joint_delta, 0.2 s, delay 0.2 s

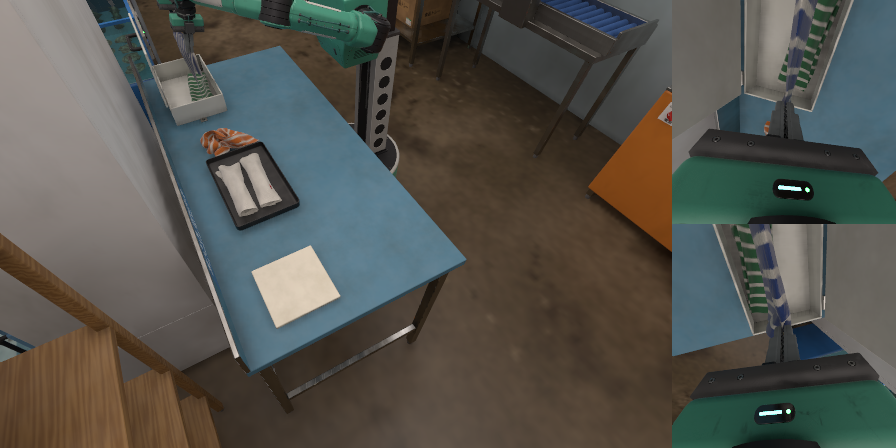R joints 109 42 -96 82 -86 89 -51, 710 -290 252, 23 -1 -97, 97 0 23, 2. L joints 114 0 -105 60 107 -82 -33, 708 -73 254, 23 -1 -97, -97 0 -23, 3. Torso joints 537. Base. Camera 865 1416 967, -28 -53 -80, -88 48 -1

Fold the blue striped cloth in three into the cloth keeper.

R493503498506490486503498 L495500495504491509503503 B500500500
